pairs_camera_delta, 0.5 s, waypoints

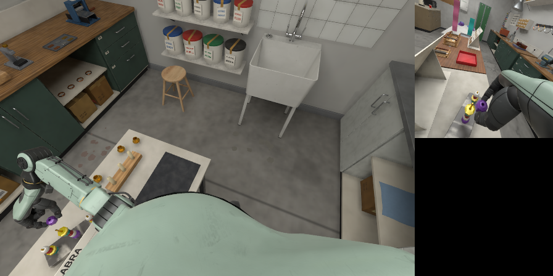R -591 306 692, 17 71 69, -75 55 -38, 15, tips 21 32 149, 20 80 150, 8 53 80, -13 50 71. Base. Camera 953, 0 -56 -83

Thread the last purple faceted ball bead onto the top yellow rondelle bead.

position x=+3 y=+16 z=-6 rotation rx=+0.0 ry=+0.0 rz=+0.1 grip=-15 thumb thumb_x=+1 thumb_y=+6 thumb_z=-1 index index_x=+1 index_y=-6 index_z=-2 middle middle_x=+0 middle_y=+0 middle_z=+0 ring ring_x=+0 ring_y=+0 ring_z=+0 | base forward=+0 left=+0 turn_left=+0.0
